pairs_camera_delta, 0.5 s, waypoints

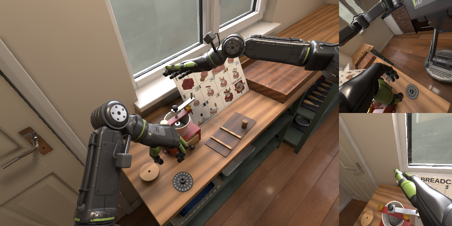R 36 -93 657, -45 87 21, -62 -48 62, 28, tips 60 102 75, 26 139 102, 4 151 105, -17 138 105, -42 118 90. L 1 133 525, 13 71 69, -97 24 -6, 39, tips 14 -20 125, 24 -73 126, 6 -74 125, -10 -40 66, -21 -39 59. Base. Camera 682, -13 -71 -69

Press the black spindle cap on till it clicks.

R: position x=+0 y=+0 z=+0 grip=-28 thumb thumb_x=-36 thumb_y=-55 thumb_z=+7 index index_x=-9 index_y=-89 index_z=+23 middle middle_x=+1 middle_y=-108 middle_z=-30 ring ring_x=+7 ring_y=-98 ring_z=-34 little little_x=+20 little_y=-80 little_z=-28 | L: position x=+0 y=+0 z=+0 grip=+1 thumb thumb_x=+0 thumb_y=+0 thumb_z=+0 index index_x=+0 index_y=+0 index_z=+0 middle middle_x=+0 middle_y=-1 middle_z=+0 ring ring_x=+0 ring_y=+0 ring_z=+0 little little_x=+0 little_y=+0 little_z=-1 | base forward=+0 left=+0 turn_left=+0.0
